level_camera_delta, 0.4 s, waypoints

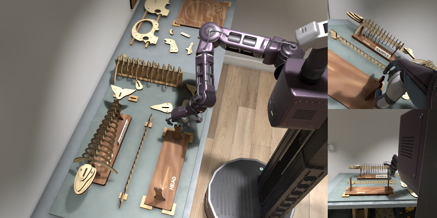R 61 1155 734, -4 98 -19, -96 1 27, 26, tips 12 12 91, 15 65 92, 5 37 56, -8 35 49, -19 35 44. Base. Camera 1289, 0 81 58, 100 0 0

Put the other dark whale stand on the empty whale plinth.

R502489500500500500498t501502500i499500499m500500506r500499505l501498504 B500500500
